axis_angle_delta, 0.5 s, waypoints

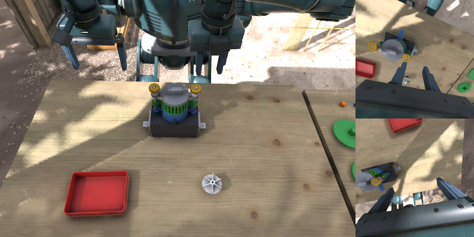R 374 -183 243, 0 0 -100, 0 -100 0, 110. L 389 90 249, -1 1 -100, -12 99 1, 42. Base. Camera 822 7 640, -58 1 -81, -1 100 2

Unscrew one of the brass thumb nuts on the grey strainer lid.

right position: 0.0 0.0 0.0
left position: -0.5 -2.2 -0.3; rotation: -0.02 0.00 -1.00 31.9
